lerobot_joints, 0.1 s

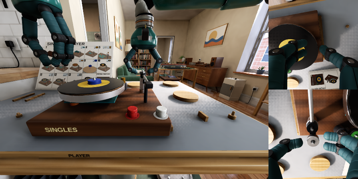R joints 109 40 -66 83 -90 97 157, 538 -32 123, 0 1 -100, -1 100 1, 38, tips 0 -28 130, 12 27 131, -12 27 131. L joints 112 77 -68 121 -74 94 149, 419 195 175, 0 0 -100, 21 98 0, 25, tips 0 22 145, 12 -20 147, -12 -21 146. Torso joints 406. Base. Head 0 19. Camera 192 0 176, 95 0 -32, 0 -100 0
{"right_j1.pos": 109.1, "right_j2.pos": 39.6, "right_j3.pos": -66.1, "right_j4.pos": 83.4, "right_j5.pos": -89.8, "right_j6.pos": 97.0, "right_j7.pos": 156.9, "right_grip.pos": 30, "right_thumb_x.pos": 0.0, "right_thumb_y.pos": -28.1, "right_thumb_z.pos": 129.6, "right_index_x.pos": 11.5, "right_index_y.pos": 26.8, "right_index_z.pos": 130.7, "right_middle_x.pos": -11.5, "right_middle_y.pos": 26.8, "right_middle_z.pos": 130.7, "left_j1.pos": 111.6, "left_j2.pos": 77.3, "left_j3.pos": -67.7, "left_j4.pos": 121.3, "left_j5.pos": -73.6, "left_j6.pos": 93.6, "left_j7.pos": 148.6, "left_grip.pos": 20, "left_thumb_x.pos": 0.0, "left_thumb_y.pos": 21.5, "left_thumb_z.pos": 145.3, "left_index_x.pos": 11.5, "left_index_y.pos": -20.3, "left_index_z.pos": 146.7, "left_middle_x.pos": -11.5, "left_middle_y.pos": -20.5, "left_middle_z.pos": 146.3, "t1.pos": 405.6, "forward.pos": 0.0, "left.pos": 0.0, "turn_left.pos": 0.0, "pan.pos": -0.1, "tilt.pos": 18.8}

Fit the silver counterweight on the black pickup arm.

{"right_j1.pos": 110.2, "right_j2.pos": 39.7, "right_j3.pos": -65.5, "right_j4.pos": 83.0, "right_j5.pos": -89.0, "right_j6.pos": 98.0, "right_j7.pos": 156.9, "right_grip.pos": 30, "right_thumb_x.pos": 0.0, "right_thumb_y.pos": -28.0, "right_thumb_z.pos": 129.7, "right_index_x.pos": 11.5, "right_index_y.pos": 26.9, "right_index_z.pos": 130.6, "right_middle_x.pos": -11.5, "right_middle_y.pos": 26.9, "right_middle_z.pos": 130.6, "left_j1.pos": 111.6, "left_j2.pos": 77.3, "left_j3.pos": -67.7, "left_j4.pos": 121.3, "left_j5.pos": -73.6, "left_j6.pos": 93.6, "left_j7.pos": 148.6, "left_grip.pos": 20, "left_thumb_x.pos": 0.0, "left_thumb_y.pos": 22.5, "left_thumb_z.pos": 145.3, "left_index_x.pos": 11.5, "left_index_y.pos": -20.4, "left_index_z.pos": 146.6, "left_middle_x.pos": -11.5, "left_middle_y.pos": -20.9, "left_middle_z.pos": 146.3, "t1.pos": 405.6, "forward.pos": 0.0, "left.pos": 0.0, "turn_left.pos": 0.0, "pan.pos": -0.1, "tilt.pos": 18.8}
